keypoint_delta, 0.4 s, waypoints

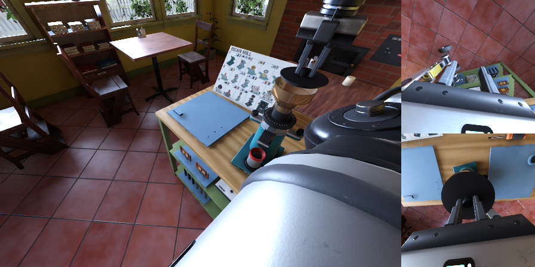R 293 175 403, 0 100 -1, 77 0 -63, 24. L -391 341 -3, 0 100 -1, -21 1 98, 52. Base. Head -42 47. Camera 1343, 0 73 68, 100 0 0

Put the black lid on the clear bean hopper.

R497505502507500496493501508 L501499498500500502500501502 B499500500
